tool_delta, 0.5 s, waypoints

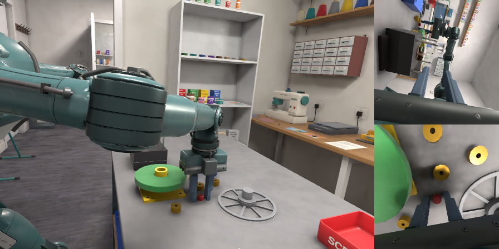R 53 311 539, -1 100 -1, 94 1 34, 29. L -161 196 870, 34 -1 -94, 1 -100 1, 30. Base. Camera 323, 1 22 97, 100 -6 0

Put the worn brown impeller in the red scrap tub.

R510497436497500508529 L500500500500500500500 B500500500
